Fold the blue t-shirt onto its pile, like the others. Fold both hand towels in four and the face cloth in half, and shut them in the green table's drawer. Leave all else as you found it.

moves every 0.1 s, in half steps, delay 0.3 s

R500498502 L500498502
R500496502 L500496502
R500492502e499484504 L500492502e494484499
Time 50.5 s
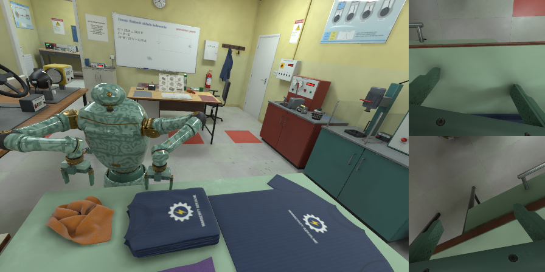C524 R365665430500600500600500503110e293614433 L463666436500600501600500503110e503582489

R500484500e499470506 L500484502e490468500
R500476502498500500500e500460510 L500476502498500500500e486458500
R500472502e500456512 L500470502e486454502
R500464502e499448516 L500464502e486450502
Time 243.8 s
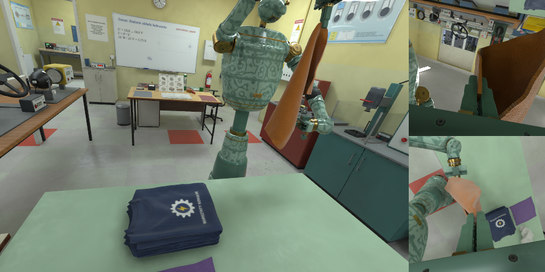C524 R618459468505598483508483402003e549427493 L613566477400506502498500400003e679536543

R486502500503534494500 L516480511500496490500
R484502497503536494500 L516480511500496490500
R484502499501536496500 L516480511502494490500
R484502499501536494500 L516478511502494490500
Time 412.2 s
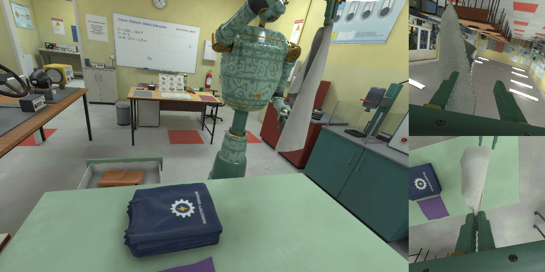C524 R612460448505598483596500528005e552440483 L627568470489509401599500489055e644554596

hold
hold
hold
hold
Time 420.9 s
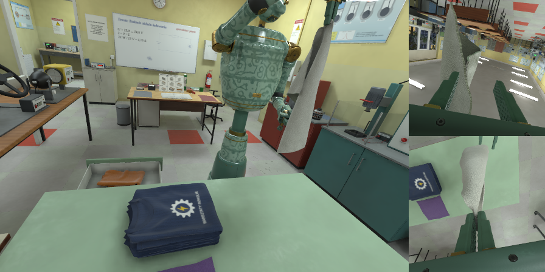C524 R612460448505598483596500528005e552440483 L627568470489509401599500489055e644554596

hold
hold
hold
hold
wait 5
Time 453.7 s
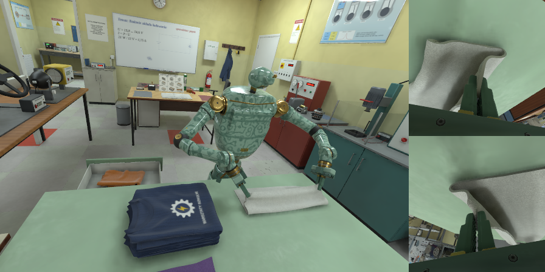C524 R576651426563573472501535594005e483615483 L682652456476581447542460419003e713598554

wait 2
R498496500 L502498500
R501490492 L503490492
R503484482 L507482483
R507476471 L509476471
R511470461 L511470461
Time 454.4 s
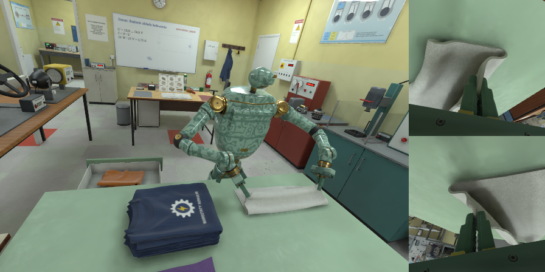C524 R575651426563573472501535594005e482615483 L682652456475581447542460419003e713598554

R514468456 L512468455
R512470455 L514470454
R512474453 L514474454
R512476451496502499500 L514476452496498499500e491492460
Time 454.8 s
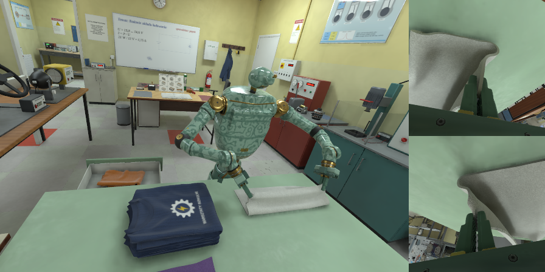C524 R577646420563573472501535594005e486613479 L684647450475581447542460418003e713598550

R514478452494504499500 L515476450492496497500
R513478449492506499500 L515476450490496496500
R513478447490508498500 L515480450490496496500
R515480446490508498500 L515482446490494496500
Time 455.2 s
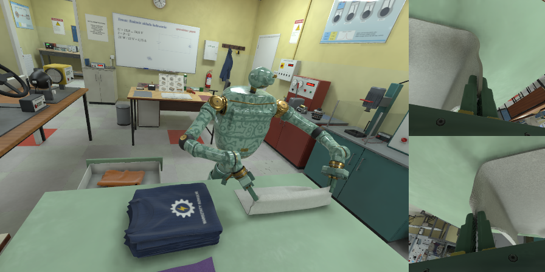C524 R580641409563572472501536593005e492611472 L687642440475581447542460419003e711597541

R515488446490508498500 L515488446489494496500
R513492445490508498500 L515492446489494496500
R513498447490508498500 L517496446489494496500
R515500446489508496500 L517498446489494496500
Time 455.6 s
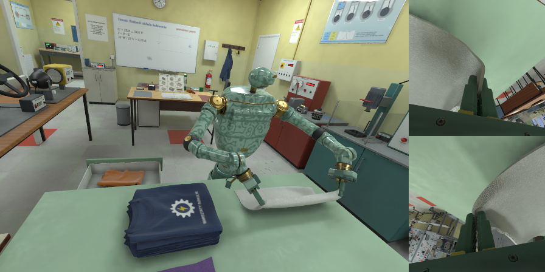C524 R583637398562570465506541591005e499609468 L690638428479578441544454423003e708597533

R515504446489508496500 L515504446489494496500
R513504445490508498500 L516504444488494498500
R513504445492506499500 L515506446490496498500
R513506445494504499500 L517508448492496497500
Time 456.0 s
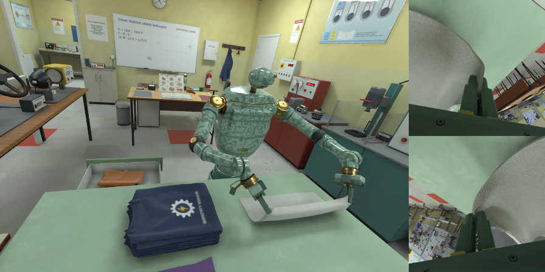C524 R586636386562566457511547588005e507609465 L693637417483574435545447428003e703598525

R513512447 L515512450
R512514451498502500500 L514514452
R511514461 L513514460
R507510473 L507512473
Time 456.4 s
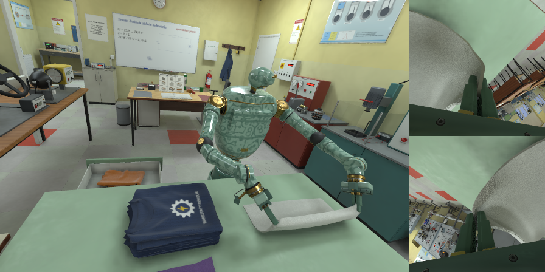C524 R590638375561563452515551585005e517607462 L697638405485570430546442433003e695598515

R502506486 L502506488
hold
L502498500500500500500
hold
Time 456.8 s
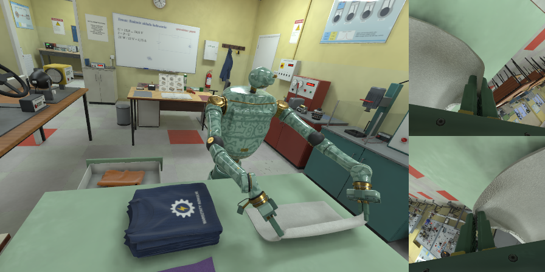C524 R592641366561562451515552584005e529601459 L699641396486569429546441433003e684594504

hold
R500498502
hold
hold
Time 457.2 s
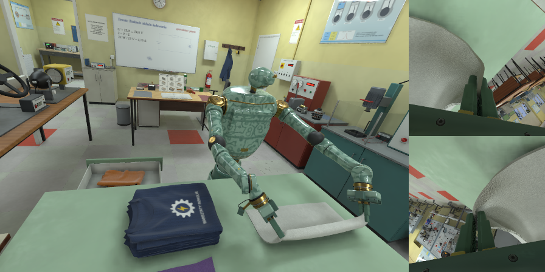C524 R592641365561562451516552584005e530601459 L699642396486569429546442433003e683593502

hold
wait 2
R499510504498502500500 L499510504498498500500
R497524506 L499524506
R496534513496502499500 L498536514496498499500
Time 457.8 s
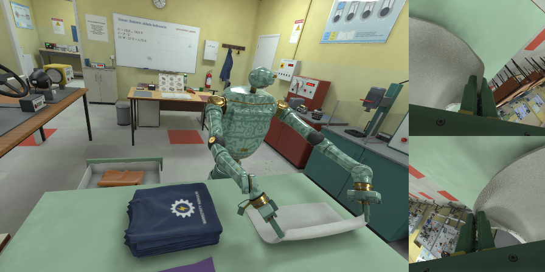C524 R592641365561562451516552584005e530601459 L699642396486569429546442433003e683593502

R494536521496502499500 L494536521496498499500
R490532533504498501500 L492530533502502500500
R487520540511492504500 L489518543512506502500
R483512550515488505500 L485512550517508505500
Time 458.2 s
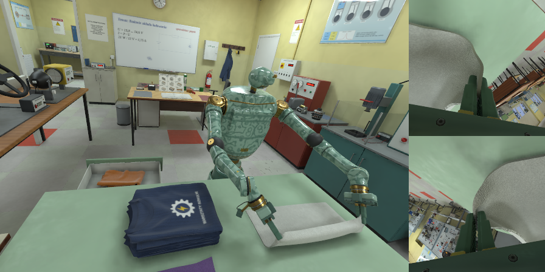C524 R592647367560561449517553583005e529604460 L699648397487568428547440435003e684597504

R482508556517486505500 L484508556519510505500
R482504556516488503500 L486504558517508505500
R485502554514490502500 L486502556515506505500
R485500554511492504500 L485500554513506504500
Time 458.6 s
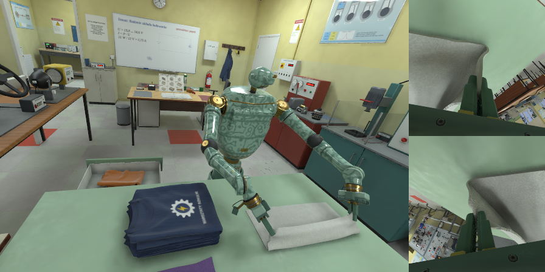C524 R589651376561566457511547588005e522609463 L696652406483574435545447428003e690601512

R485498552510492504500 L485498552511506504500
R487496542508492501500 L488498545510506504500
R490498533506494501500 L491498531508504503500
R495498517 L495498517
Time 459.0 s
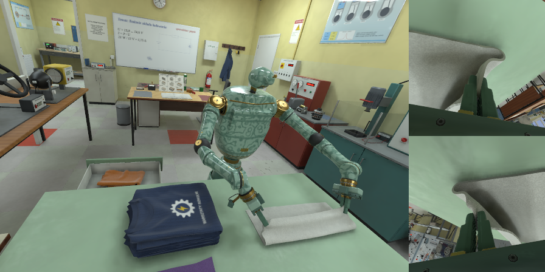C524 R586652388562571467504539592005e513611465 L693652418478579443543456421003e697602520

hold
hold
hold
hold
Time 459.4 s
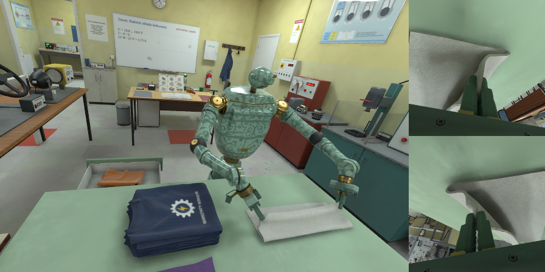C524 R584651393563573471501536593005e507611467 L692652423476581447542460419003e701601525

hold
L500496500
hold
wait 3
R496500510 L501500506
